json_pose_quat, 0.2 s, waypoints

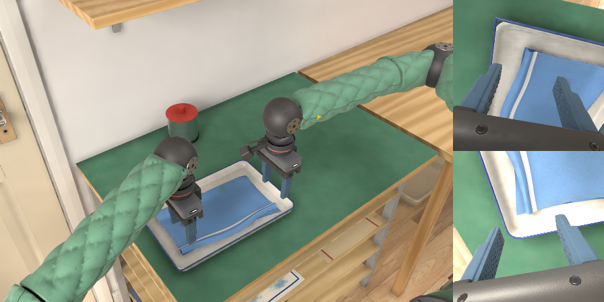R 604 -17 88, 0 0 -100, 100 -1 0, 60. L 618 243 89, 1 0 -100, 100 -1 1, 60. Base. Camera 41 523 838, 63 -44 -64, -58 -82 -1
{"right": {"position": [0.604, -0.017, 0.088], "rotation": [0.000, 0.710, 0.704, 0.002], "gripper": 0.060}, "left": {"position": [0.618, 0.243, 0.089], "rotation": [0.004, 0.709, 0.705, 0.002], "gripper": 0.060}, "base": [0.000, 0.000, 0.000]}

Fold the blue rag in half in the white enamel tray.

{"right": {"position": [0.571, -0.023, 0.127], "rotation": [0.000, 0.710, 0.704, 0.001], "gripper": 0.095}, "left": {"position": [0.585, 0.250, 0.128], "rotation": [0.000, 0.709, 0.705, 0.003], "gripper": 0.095}}
